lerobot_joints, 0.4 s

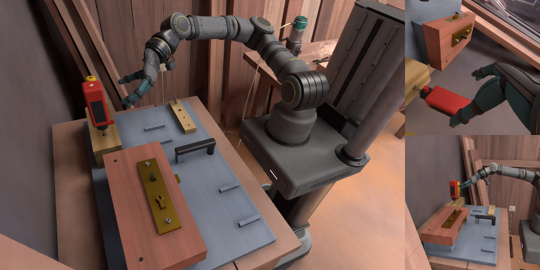R joints 95 79 105 108 -39 38 -106, 535 -101 1061, 88 -2 -48, 6 100 6, 81, tips 13 -11 103, 20 89 105, 5 90 105. Torso joints 511. Base. Camera 590 432 1420, -33 -64 -69, -92 40 7
{"j1.pos": 95.2, "j2.pos": 78.8, "j3.pos": 104.9, "j4.pos": 108.4, "j5.pos": -38.9, "j6.pos": 37.7, "j7.pos": -106.3, "grip.pos": 100, "thumb_x.pos": 12.6, "thumb_y.pos": -10.8, "thumb_z.pos": 103.1, "index_x.pos": 20.3, "index_y.pos": 88.6, "index_z.pos": 104.5, "middle_x.pos": 5.4, "middle_y.pos": 89.6, "middle_z.pos": 105.0, "t1.pos": 511.2, "forward.pos": 0.0, "left.pos": 0.0, "turn_left.pos": 0.0}

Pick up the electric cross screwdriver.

{"j1.pos": 90.4, "j2.pos": 82.9, "j3.pos": 104.0, "j4.pos": 102.3, "j5.pos": -40.8, "j6.pos": 40.8, "j7.pos": -115.4, "grip.pos": 100, "thumb_x.pos": 12.6, "thumb_y.pos": -11.0, "thumb_z.pos": 103.6, "index_x.pos": 20.3, "index_y.pos": 89.2, "index_z.pos": 104.3, "middle_x.pos": 5.4, "middle_y.pos": 90.3, "middle_z.pos": 104.7, "t1.pos": 511.2, "forward.pos": 0.1, "left.pos": 0.0, "turn_left.pos": 0.0}
